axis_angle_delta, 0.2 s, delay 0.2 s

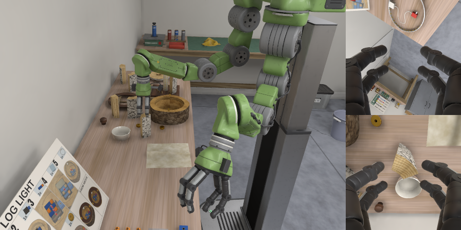R 545 -96 145, 0 0 -100, 7 100 0, 57, tips 18 -36 146, 18 36 147, -18 36 146, -18 -36 146. L 407 621 252, 36 46 -81, -87 -14 -47, 51, tips 18 33 147, 18 -33 147, -18 -33 147, -18 33 147. Base. Camera 530 1110 779, -9 -87 -48, -100 9 3

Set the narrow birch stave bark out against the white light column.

right position: 0.0 0.0 -3.1; gripper: 5.7; thumb: 0.0 0.0 0.0; index: 0.0 0.0 0.0; middle: 0.0 0.0 0.0; ring: 0.0 0.0 0.0
left position: 0.0 0.0 0.0; gripper: 5.1; thumb: 0.0 0.0 0.0; index: 0.0 0.0 0.0; middle: 0.0 0.0 0.0; ring: 0.0 0.0 0.0
base: 0.0 0.0 0.0
